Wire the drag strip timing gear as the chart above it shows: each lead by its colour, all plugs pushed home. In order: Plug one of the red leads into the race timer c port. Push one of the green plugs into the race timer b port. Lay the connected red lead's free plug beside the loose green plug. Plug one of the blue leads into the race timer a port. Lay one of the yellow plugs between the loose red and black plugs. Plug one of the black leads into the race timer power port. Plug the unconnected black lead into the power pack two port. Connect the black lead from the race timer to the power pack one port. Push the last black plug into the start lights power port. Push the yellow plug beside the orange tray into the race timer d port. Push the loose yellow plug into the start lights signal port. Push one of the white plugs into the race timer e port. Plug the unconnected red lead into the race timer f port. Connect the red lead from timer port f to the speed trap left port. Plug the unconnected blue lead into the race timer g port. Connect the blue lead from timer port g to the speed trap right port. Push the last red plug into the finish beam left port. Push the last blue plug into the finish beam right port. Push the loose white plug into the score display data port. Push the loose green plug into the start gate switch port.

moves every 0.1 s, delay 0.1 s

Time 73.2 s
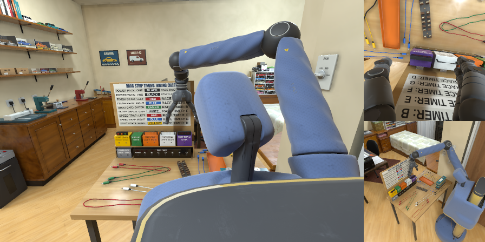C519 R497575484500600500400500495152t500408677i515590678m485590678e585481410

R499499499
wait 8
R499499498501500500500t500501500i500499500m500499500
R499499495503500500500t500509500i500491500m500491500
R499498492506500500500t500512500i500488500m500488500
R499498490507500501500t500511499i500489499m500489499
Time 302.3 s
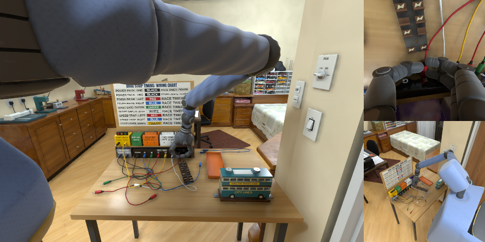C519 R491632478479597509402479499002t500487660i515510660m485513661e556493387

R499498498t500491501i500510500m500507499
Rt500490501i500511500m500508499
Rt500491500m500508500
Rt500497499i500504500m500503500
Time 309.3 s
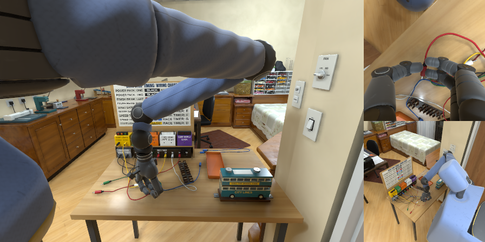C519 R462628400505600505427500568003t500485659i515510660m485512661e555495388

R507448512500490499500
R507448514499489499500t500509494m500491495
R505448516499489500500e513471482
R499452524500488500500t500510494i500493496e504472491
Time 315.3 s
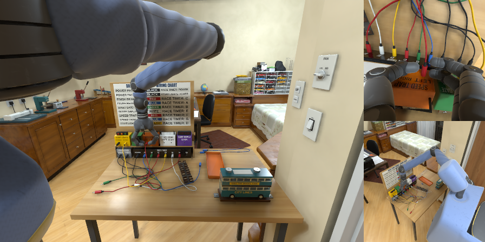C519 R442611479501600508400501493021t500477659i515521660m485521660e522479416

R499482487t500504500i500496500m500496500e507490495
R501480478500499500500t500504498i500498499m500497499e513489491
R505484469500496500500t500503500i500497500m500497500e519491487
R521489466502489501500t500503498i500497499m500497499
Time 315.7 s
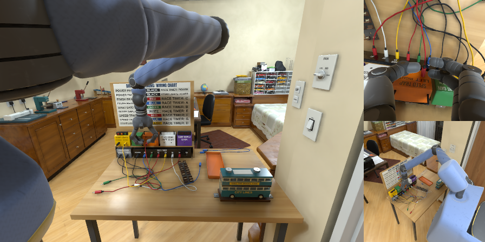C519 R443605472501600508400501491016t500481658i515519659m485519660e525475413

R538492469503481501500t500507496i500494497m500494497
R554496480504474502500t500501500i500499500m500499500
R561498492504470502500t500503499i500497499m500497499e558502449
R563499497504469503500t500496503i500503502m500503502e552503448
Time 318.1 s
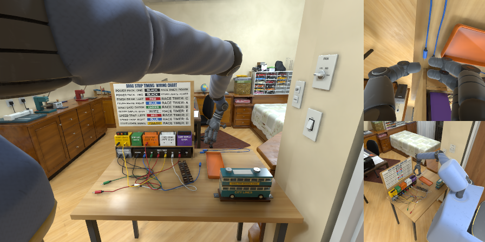C519 R536622507464593497508500400014t500481658i515518660m485518660e535494407

hold
hold
hold
hold
hold
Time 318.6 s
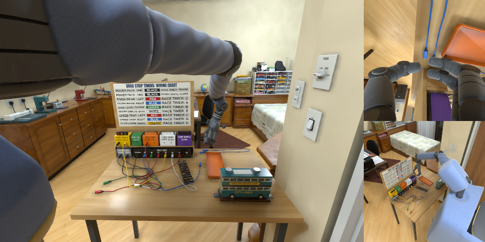C519 R535623507464593497508500400014t500481658i515518660m485518660e535494407

hold
R499497498
hold
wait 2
R499503498500500496500
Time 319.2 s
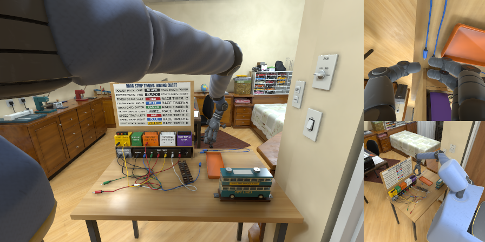C519 R535622507464593497508500400014t500481658i515518660m485518660e535494407

R499508498499500492500e484513510
R498513499497500488500e475518517
R498517499496500486500e470520519
R499517498497500487500e473521517
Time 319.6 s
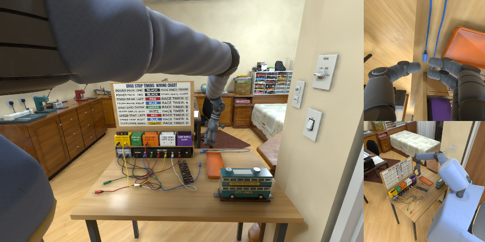C519 R536626507474596495508497400014t500481658i515518660m485518660e532496409

R500512499498500490500e475519514
R500511497499500494500e480519512
R498512497499500496500e481522510
R500509498e484521507
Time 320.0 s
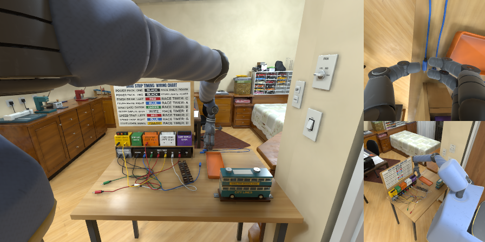C519 R536633507487599491507492401014t500481658i515518660m485518660e526501413

R498510498e485520506
R499505498e487516505
hold
hold
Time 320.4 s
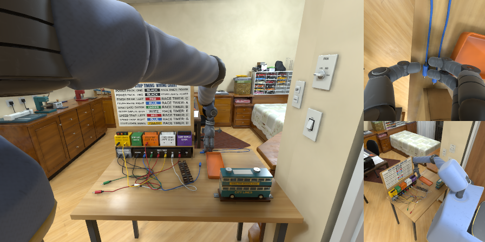C519 R536637507489599491507491401014t500481658i515518660m485518660e523505414

hold
hold
hold
hold
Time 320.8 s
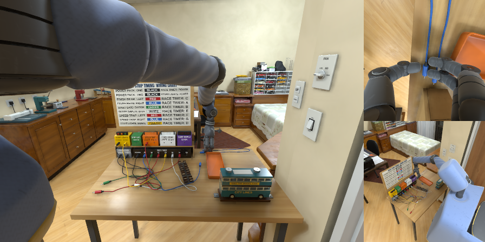C519 R536637507489599491507491401014t500481658i515518660m485518660e523505414

Rt500505500i500495500m500495500
hold
Rt500505500i500495500m500495500
Rt500504500i500495500m500495500
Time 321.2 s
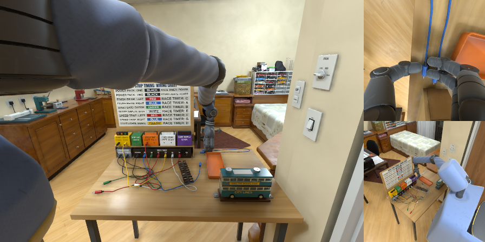C519 R536637507489599491507491401008t500485658i515514660m485515660e523505414

Rt500498500i500495500m500501500
Rt500501499i500497499m500497499
Rt500503498i500497498m500496498
hold
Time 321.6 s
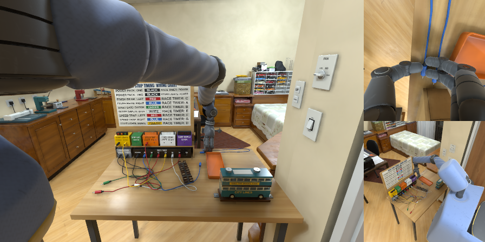C519 R536637507489599491507491401005t500484659i515511661m485513660e523505414

hold
Rt500504498
Ri500497498
Rt500505497m500496498
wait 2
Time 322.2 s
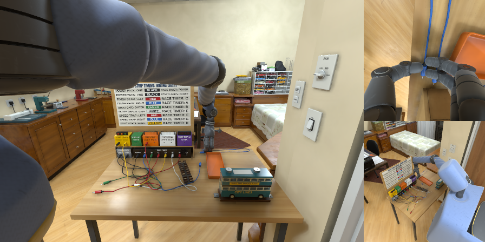C519 R536637507489599491507491401004t500485659i515511660m485513660e523505414

Rt500506497i500496498m500494498
hold
Rt500507496i500495497m500494497
hold
Rt500508495i500494497m500493496
R499495497
R499490497
R500479498500502501500t500510495i500494497m500492496
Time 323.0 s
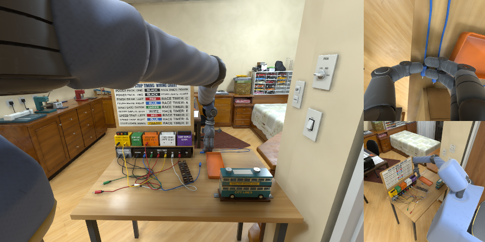C519 R536637507489599491507491401003t500486659i515510659m485512660e524505414

R501466497500504503500
R502453496500507506500t500511494i500493496m500491495
R502442495501510509500
R502434495501513511500t500512493i500492496m500489495
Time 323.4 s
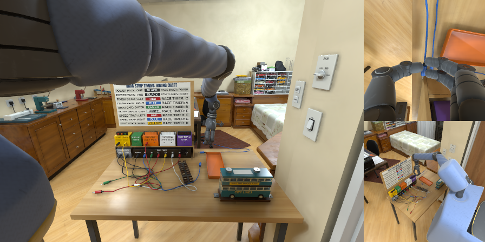C519 R537621507482598493500493400003t500486659i515510659m485513661e530497410

R503429494501515512500
R503429494502515513500
R503430494502515513500t500513492i500491495m500488494
R502430494503516513500
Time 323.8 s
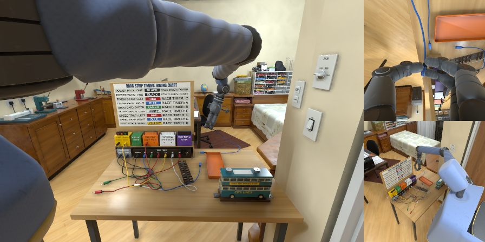C519 R538592505466594502480495402003t500486659i515510659m485513661e546485397

R501429494504516513500
R502429494505515513500e530488464
R501428495505515512500
R500429496506515512500
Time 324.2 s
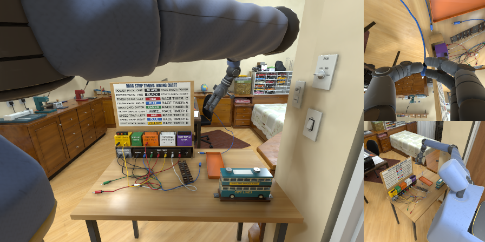C519 R539562504453586518459496409002t500486659i515510659m485513661e561478379

R500429497507515512500
R500430497507515511500
R499429497508515511500
R498430497509514510500
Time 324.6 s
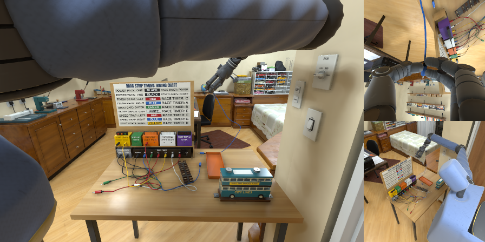C519 R539532503447576538439498420002t500486659i515510659m485513661e572477362

R499430497509514509500e516501467
R498429497509514508500e513498470
R498429497509512507500e510498476
R497430497508510506500e506498485
